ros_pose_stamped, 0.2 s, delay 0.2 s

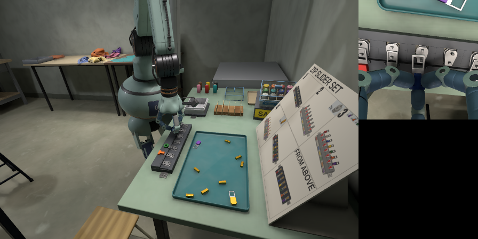R 328 -95 45, -1 -1 -100, 28 -96 0, 11, tips 0 -14 132, 11 6 132, -12 6 132. Base. Camera 878 -403 433, -75 46 -48, 56 82 -8
pose: {position: {x: 0.3283, y: -0.0948, z: 0.0455}, orientation: {x: 0.990, y: 0.140, z: -0.003, w: 0.002}}
gripper: {position: 0.0106}
thumb: {thumb_x: 0.0000, thumb_y: -0.0141, thumb_z: 0.1318}
index: {index_x: 0.0108, index_y: 0.0063, index_z: 0.1319}
middle: {middle_x: -0.0117, middle_y: 0.0065, middle_z: 0.1319}
base: {forward: 0.0000, left: 0.0000, turn_left: 0.000}

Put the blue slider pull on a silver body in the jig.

pose: {position: {x: 0.3221, y: -0.1004, z: 0.0329}, orientation: {x: 0.996, y: 0.084, z: -0.007, w: 0.003}}
gripper: {position: 0.0000}
thumb: {thumb_x: 0.0000, thumb_y: -0.0125, thumb_z: 0.1307}
index: {index_x: 0.0080, index_y: 0.0047, index_z: 0.1295}
middle: {middle_x: -0.0087, middle_y: 0.0051, middle_z: 0.1295}
base: {forward: -0.0001, left: 0.0001, turn_left: 0.000}
